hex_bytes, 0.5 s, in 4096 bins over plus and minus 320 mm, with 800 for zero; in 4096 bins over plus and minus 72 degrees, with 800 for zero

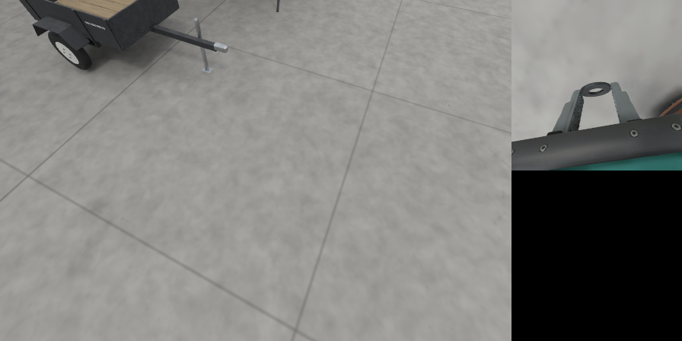R 177 1569 -2665, 0 100 0, -90 0 44, 42. Base. Camera 1798, 0 88 48, 100 0 0

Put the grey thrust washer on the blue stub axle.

800800800800800800B5ABAE9B17FE
